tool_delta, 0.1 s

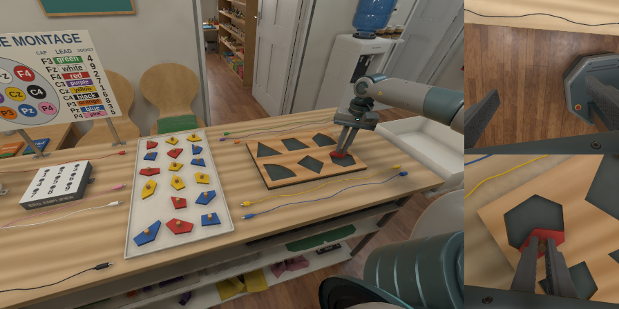R 434 509 615, 0 100 0, -93 0 37, 12. L -522 328 13, 0 100 0, 88 0 48, 128. Base. Head -29 41. Camera 557, 0 66 75, 100 0 0

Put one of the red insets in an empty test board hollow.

R499500506500500500495 L500500500500500500500 B500500500
